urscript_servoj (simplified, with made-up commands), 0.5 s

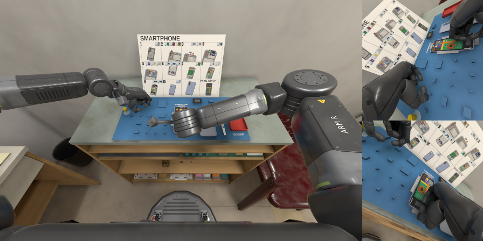R joints 91 18 -104 120 45 -90 108, 403 -3 20, 2 -1 -100, 100 -3 2, 1, tips 18 34 105, 19 57 107, 6 43 73, -10 40 65, -21 39 59. L joints 107 53 -117 106 89 -36 9, 495 179 53, 0 0 -100, -71 71 -1, 6, tips 18 -32 106, 18 -63 108, 6 -43 74, -10 -40 66, -22 -39 60. Torso joints 291. Base. Head 0 50. Camera 90 1 494, 61 0 -79, 0 -100 0
right: servoj([1.5903, 0.3211, -1.8112, 2.0935, 0.7898, -1.5648, 1.8889])
right: rq_move(252)
right: set_thumb([0.018, 0.034, 0.105])
right: set_index([0.019, 0.057, 0.107])
right: set_middle([0.006, 0.043, 0.073])
right: set_ring([-0.010, 0.040, 0.065])
right: set_little([-0.021, 0.039, 0.059])
left: servoj([1.8706, 0.9234, -2.0449, 1.8515, 1.5518, -0.6272, 0.1511])
left: rq_move(239)
left: set_thumb([0.018, -0.032, 0.106])
left: set_index([0.018, -0.063, 0.108])
left: set_middle([0.006, -0.043, 0.074])
left: set_ring([-0.010, -0.040, 0.066])
left: set_little([-0.022, -0.039, 0.060])
set_torso([0.291])
set_base([0.000, 0.000, 0.0000])
set_head([-0.0017, 0.8744])

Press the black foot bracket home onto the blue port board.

right: servoj([1.5675, 0.3183, -1.8287, 2.0829, 0.7602, -1.5549, 1.8951])
right: rq_move(253)
right: set_thumb([0.018, 0.035, 0.106])
right: set_index([0.019, 0.059, 0.108])
right: set_middle([0.006, 0.043, 0.074])
right: set_ring([-0.010, 0.040, 0.066])
left: servoj([1.8702, 0.9231, -2.0447, 1.8505, 1.5527, -0.6271, 0.1501])
left: set_index([0.018, -0.062, 0.108])
left: set_ring([-0.010, -0.040, 0.065])
left: set_little([-0.021, -0.039, 0.060])
set_base([0.000, 0.000, -0.0001])
set_head([-0.0039, 0.8723])
